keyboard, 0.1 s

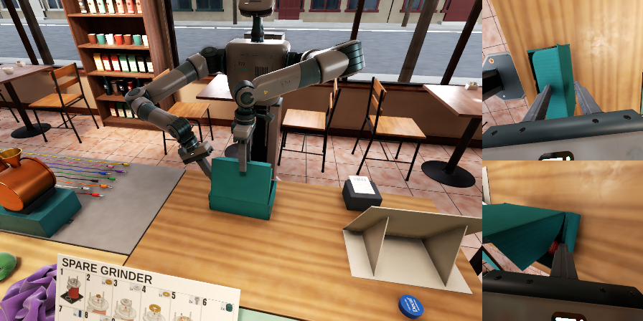R -118 665 848, 47 87 -13, -85 48 22, 0. L 10 528 770, 0 100 -1, -26 -1 -97, 56. Base. Camera 756, 0 56 83, 100 1 0

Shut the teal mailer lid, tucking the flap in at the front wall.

L> d3 f11 w11 k1 x1
